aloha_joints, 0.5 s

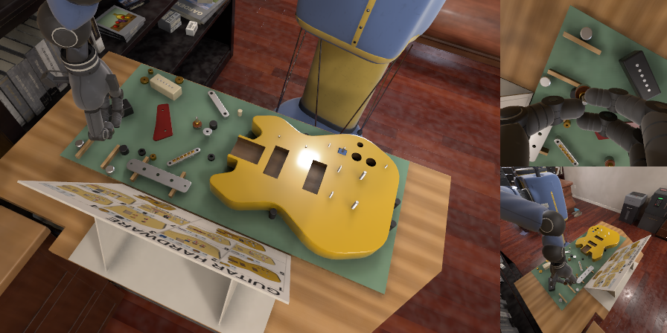R joints 121 26 -129 79 -71 31 -75, 912 -250 92, 0 0 -100, -82 -57 0, 0, tips 0 -10 159, 15 11 161, -15 3 157. Torso joints 549. Base. Camera 1154 244 716, -47 -24 -85, -56 82 8
[2.105, 0.452, -2.244, 1.386, -1.245, 0.534, -1.315, 0.00, 0.000, -0.010, 0.159, 0.015, 0.011, 0.161, -0.015, 0.003, 0.157, 0.549, 0.000, 0.000, 0.000]

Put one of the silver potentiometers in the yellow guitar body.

[2.126, 0.409, -2.121, 1.551, -1.279, 0.512, -0.942, 0.00, 0.000, -0.002, 0.152, 0.015, -0.001, 0.155, -0.015, 0.000, 0.156, 0.550, 0.000, 0.000, 0.000]
